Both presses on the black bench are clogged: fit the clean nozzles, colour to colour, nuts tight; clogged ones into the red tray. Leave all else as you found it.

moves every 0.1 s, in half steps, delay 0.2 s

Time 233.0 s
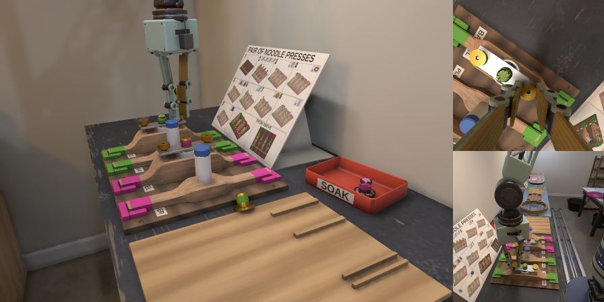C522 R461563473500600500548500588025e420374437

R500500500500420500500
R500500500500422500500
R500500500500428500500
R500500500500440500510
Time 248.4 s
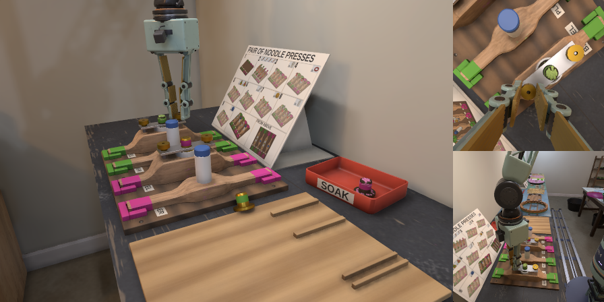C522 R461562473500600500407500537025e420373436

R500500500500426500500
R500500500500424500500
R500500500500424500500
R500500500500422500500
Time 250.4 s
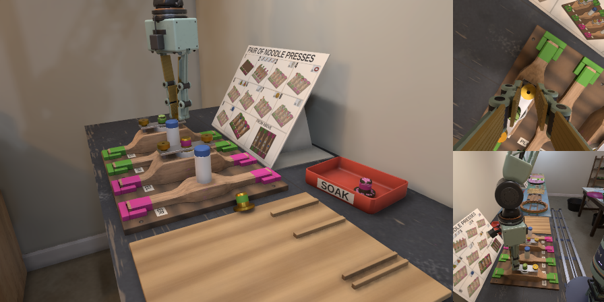C522 R461562473500600500585500448025e419373436

R500500500500422500500
R500500500500422500500
R500500500500424500500
R500500500500424500500
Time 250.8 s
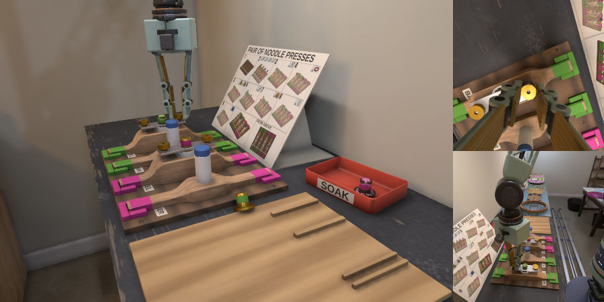C522 R461562473500600500600500506025e419373436

R500500500500422500500
R500500500500420500500
R500500500500420500500
R500500500500422500500
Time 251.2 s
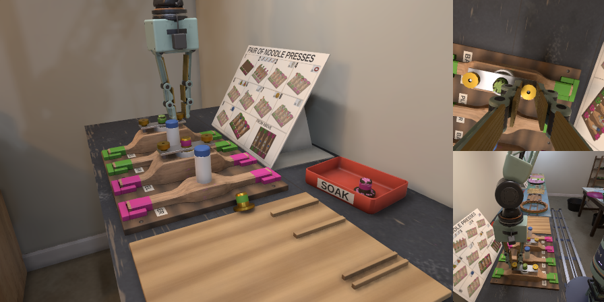C522 R461562473500600500579500561025e420373436

R500500500500424500500
R500500500500424500500
R500500500500422500500
R500500500500422500500
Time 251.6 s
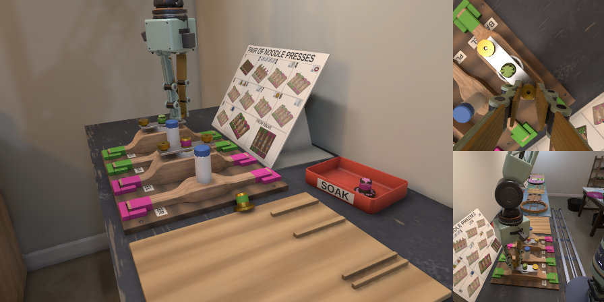C522 R461562473500600500530500595025e420373436

R500500500500428500500
R500500500500436500510
R500500500500456500500
hold
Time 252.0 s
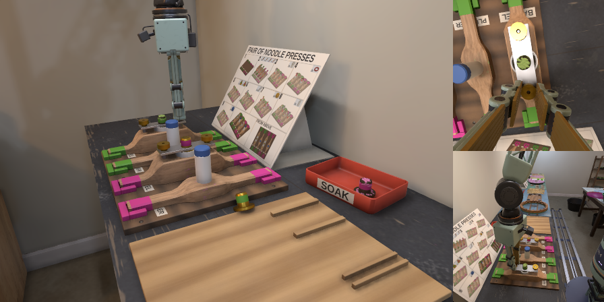C522 R461562473500600500474500596025e420373436

R500500500
hold
R500500500500520500500
R500500500500544500500
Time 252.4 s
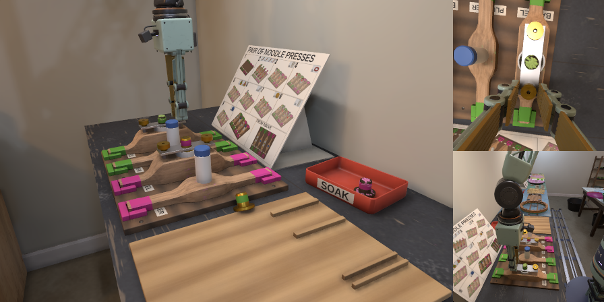C522 R461562473500600500461500592035e420373436

R500500500500562500500
R500500500500574500500
R500500500500578500500
R500500500500578500500
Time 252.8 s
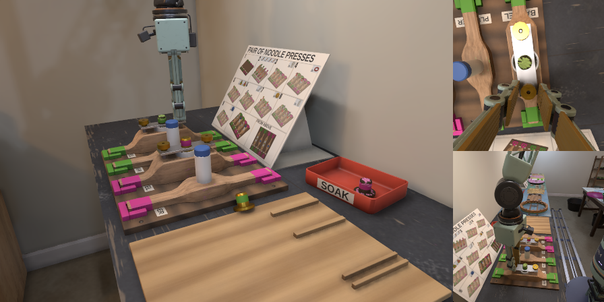C522 R461562473500600500497500600035e420373436

R500500500500578500500
R500500500500578500500
R500500500500578500500
R500500500500578500500
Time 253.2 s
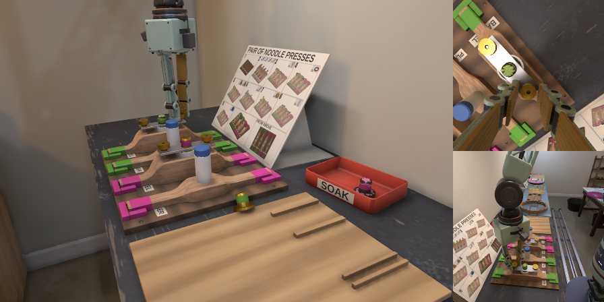C522 R461562473500600500554500584035e420373436

R500500500500578500500
R500500500500578500500
R500500500500578500500
R500500500500578500500
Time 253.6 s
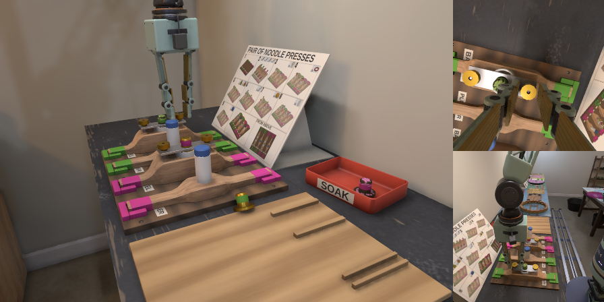C522 R461562473500600500593500538035e419373436

R500500500500578500500
R500500500500578502500
R500500500500578502500
R500500500500578500500
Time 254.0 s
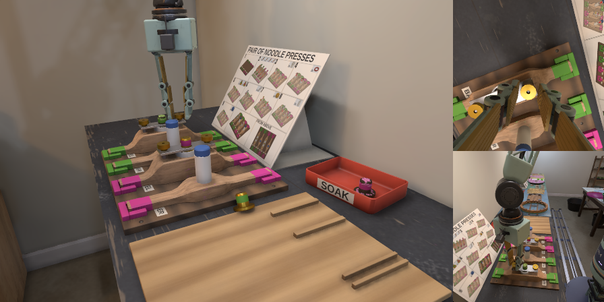C522 R461562473500600500598500478035e420373436

R500500500500578500500
R500500500500578500500
R500502500500578500500
R498500500500578500500
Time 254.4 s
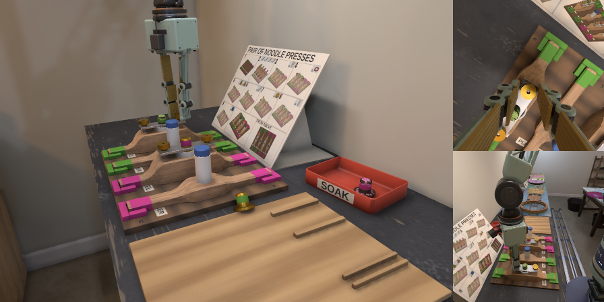C522 R461562473500600500567500426035e420373436

R500500500500578500500
R500500500500578500500
R500500500500580500500
R500500500500578500500
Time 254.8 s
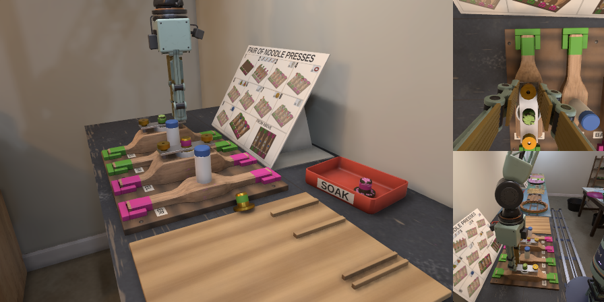C522 R461562473500600500513500401035e420373436

R500500500500578500500
R500500500500578500500
R500500500500578500500
R500500500500578500500
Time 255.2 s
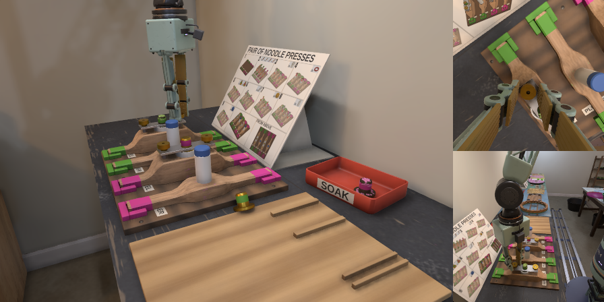C522 R461562472500600500453500411035e419373436

R500500500500572500500
R500500500500564500500
R500500500500542500500
R500500500500516500500
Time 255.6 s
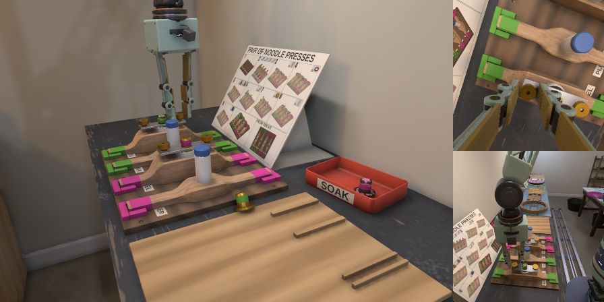C522 R461562472500600500413500451035e420373436

hold
R500500500500498500481
hold
hold
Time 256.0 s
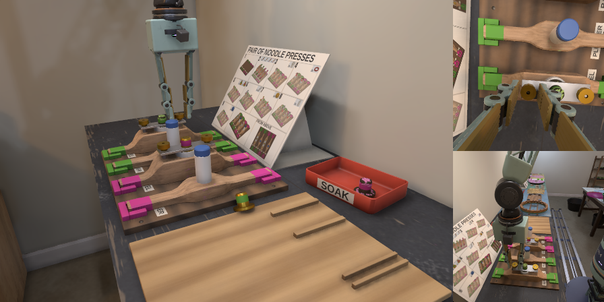C522 R461562472500600500407500463035e420373436

hold
hold
hold
R500500500500474500500
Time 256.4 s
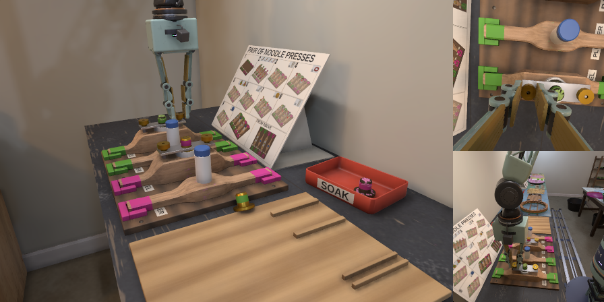C522 R461562472500600500407500462025e420373436

R500500500500448500500
R500500500500432500500
R500500500500426500500
R500500500500422500500
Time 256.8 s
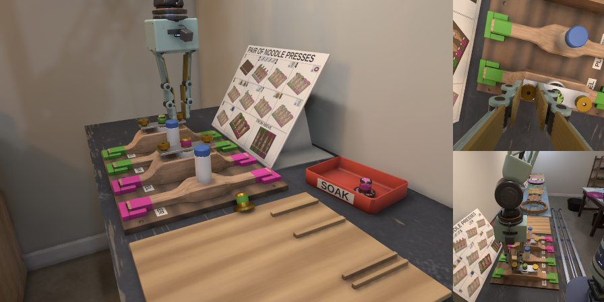C522 R461562473500600500420500440025e420373436

R500500500500422500500
R500500500500422500500
R500500500500422500500
R500500500500422500500
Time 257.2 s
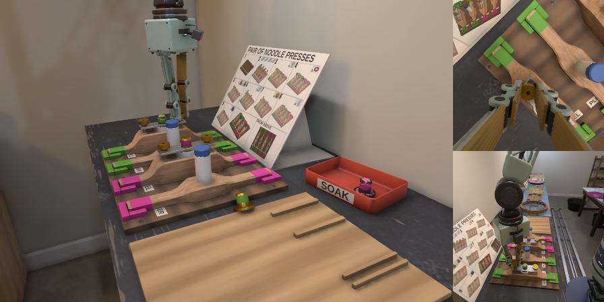C522 R461562473500600500469500405025e420373436

R500500500500422500500
R500500500500422500500
R500500500500420500500
R500500500500422500500
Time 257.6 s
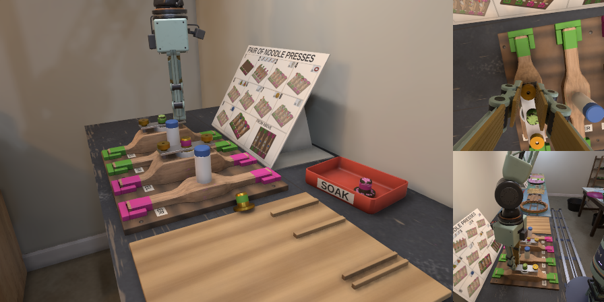C522 R461562473500600500529500404025e420373436

R500500500500422500500
R500500500500422500500
R500500500500422500500
R500500500500422500500
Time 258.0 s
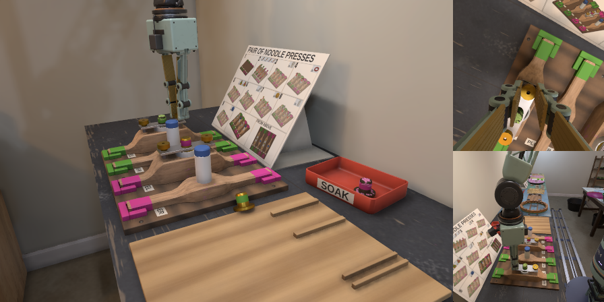C522 R461562473500600500579500438025e420373436

R500500500500422500500
R500500498500422500500
R500500498500420500500
R500500500500420500500
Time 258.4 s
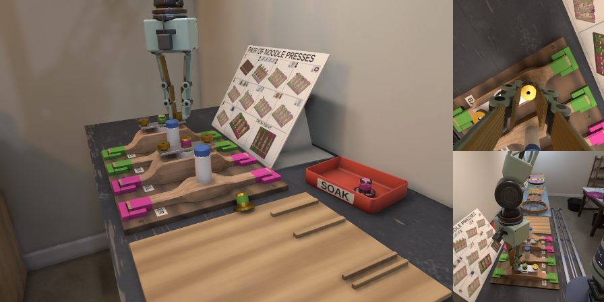C522 R461562473500600500600500494025e420373436

R500500500500422500500
R500500500500422500500
R500500500500422500500
R500500500500422500500
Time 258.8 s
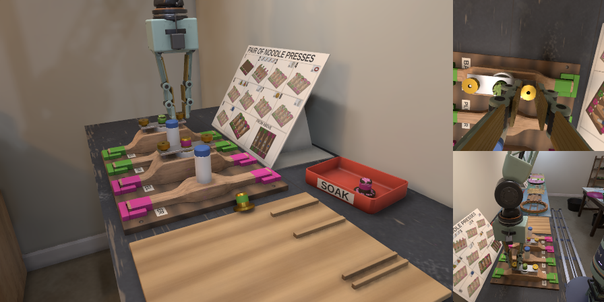C522 R461562473500600500585500552025e420373436

R500500500500422500500
R500500500500422500500
R500500500500422500500
R500500500500422500500
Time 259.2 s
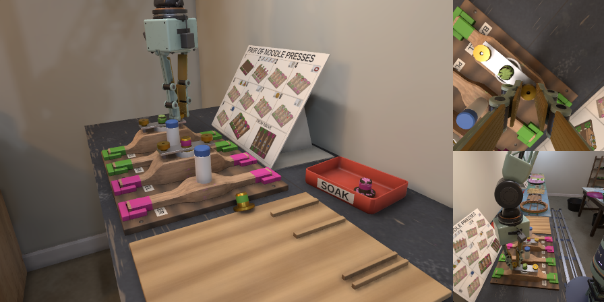C522 R461562473500600500540500592025e420373436

R500500500500422500500
R500500500500430500500
R500500500500442500510
R500500500500466500500
